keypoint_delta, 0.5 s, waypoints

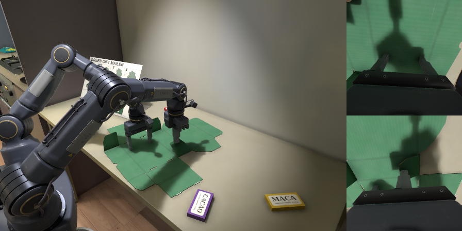R 1 551 830, 0 100 0, 59 0 -81, 0. L -160 585 854, 0 100 0, -81 0 -59, 86. Base. Camera 599, -1 46 89, 100 2 0

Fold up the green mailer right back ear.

R501531499497500504503500497 L499516500497501497504501502 B500500500
